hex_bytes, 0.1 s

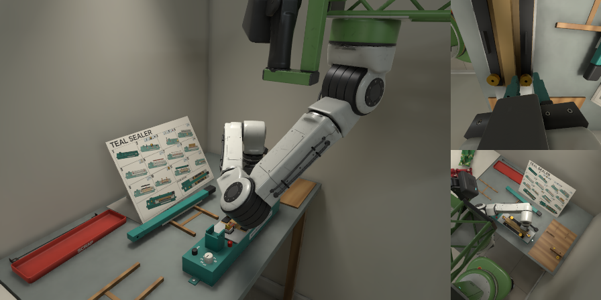R 107 529 922, 0 100 0, -93 0 37, 30. Base. Camera 617, 1 37 93, 100 -3 0

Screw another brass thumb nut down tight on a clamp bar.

800800800800800800D8B800800800
